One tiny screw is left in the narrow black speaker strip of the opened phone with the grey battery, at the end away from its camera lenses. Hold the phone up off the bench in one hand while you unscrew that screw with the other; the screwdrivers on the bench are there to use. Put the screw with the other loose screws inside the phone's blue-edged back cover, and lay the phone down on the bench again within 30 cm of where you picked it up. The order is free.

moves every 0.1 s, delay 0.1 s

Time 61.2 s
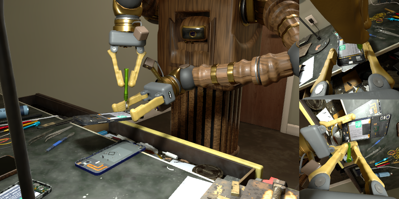C516 R487539419496599489404493471008e471463498 L486553409424528441441509580071e595519410

R502501502503432508500e499523493
R502502502502432508500
R501502502502432507500
R502501503502436507500e499520494
R502498503502453505500
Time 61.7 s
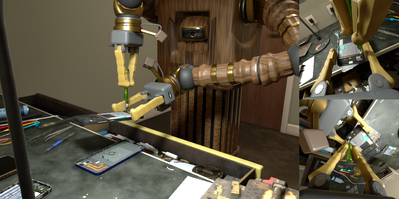C516 R487539419496599489468488406008e470466498 L486553409424528441441509580071e595519410

R502494503
R502493503
hold
R501495502
R501497502
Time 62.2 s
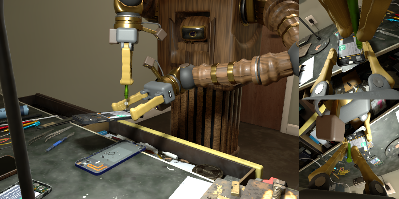C516 R488538420496599489500489401008e469467498 L486553409424528441441509580071e595519410

hold
hold
R502491503
R502483504
R502474505
